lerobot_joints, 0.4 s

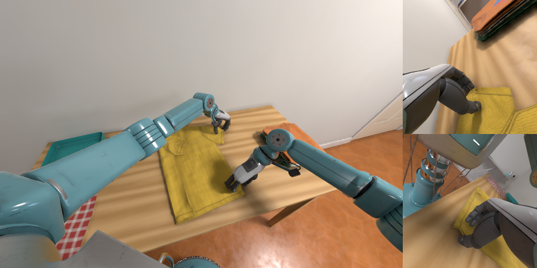R joints 72 20 -79 79 103 -77 -79, 431 -25 16, -2 2 -100, -66 75 3, 35, tips 15 21 125, 22 72 126, 4 72 125. L joints 71 8 -46 38 55 -55 -21, 694 115 15, -2 2 -100, -80 60 3, 35, tips 15 -22 125, 21 -71 125, 4 -72 125. Torso joints 252. Base. Head 20 46. Camera 166 28 527, 66 24 -72, 34 -94 0
{"right_j1.pos": 72.5, "right_j2.pos": 20.2, "right_j3.pos": -79.1, "right_j4.pos": 79.5, "right_j5.pos": 102.6, "right_j6.pos": -76.6, "right_j7.pos": -79.3, "right_grip.pos": 37, "right_thumb_x.pos": 15.2, "right_thumb_y.pos": 21.5, "right_thumb_z.pos": 124.7, "right_index_x.pos": 21.5, "right_index_y.pos": 71.9, "right_index_z.pos": 125.6, "right_middle_x.pos": 4.5, "right_middle_y.pos": 71.8, "right_middle_z.pos": 125.4, "left_j1.pos": 71.3, "left_j2.pos": 7.9, "left_j3.pos": -46.3, "left_j4.pos": 38.2, "left_j5.pos": 54.9, "left_j6.pos": -54.9, "left_j7.pos": -21.1, "left_grip.pos": 36, "left_thumb_x.pos": 14.5, "left_thumb_y.pos": -22.1, "left_thumb_z.pos": 124.6, "left_index_x.pos": 21.0, "left_index_y.pos": -71.5, "left_index_z.pos": 125.1, "left_middle_x.pos": 4.2, "left_middle_y.pos": -71.7, "left_middle_z.pos": 125.0, "t1.pos": 251.6, "forward.pos": 0.0, "left.pos": 0.0, "turn_left.pos": 0.0, "pan.pos": 20.1, "tilt.pos": 45.8}

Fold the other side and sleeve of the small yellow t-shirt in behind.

{"right_j1.pos": 72.1, "right_j2.pos": 20.1, "right_j3.pos": -79.2, "right_j4.pos": 79.1, "right_j5.pos": 102.4, "right_j6.pos": -76.4, "right_j7.pos": -79.7, "right_grip.pos": 37, "right_thumb_x.pos": 15.3, "right_thumb_y.pos": 21.5, "right_thumb_z.pos": 124.7, "right_index_x.pos": 20.5, "right_index_y.pos": 71.9, "right_index_z.pos": 125.6, "right_middle_x.pos": 4.0, "right_middle_y.pos": 71.7, "right_middle_z.pos": 125.5, "left_j1.pos": 71.3, "left_j2.pos": 7.4, "left_j3.pos": -46.2, "left_j4.pos": 36.8, "left_j5.pos": 55.2, "left_j6.pos": -54.2, "left_j7.pos": -22.2, "left_grip.pos": 36, "left_thumb_x.pos": 14.7, "left_thumb_y.pos": -22.1, "left_thumb_z.pos": 124.6, "left_index_x.pos": 21.6, "left_index_y.pos": -72.1, "left_index_z.pos": 125.3, "left_middle_x.pos": 4.2, "left_middle_y.pos": -71.8, "left_middle_z.pos": 124.9, "t1.pos": 251.1, "forward.pos": -0.1, "left.pos": 0.0, "turn_left.pos": 0.0, "pan.pos": 20.0, "tilt.pos": 45.8}
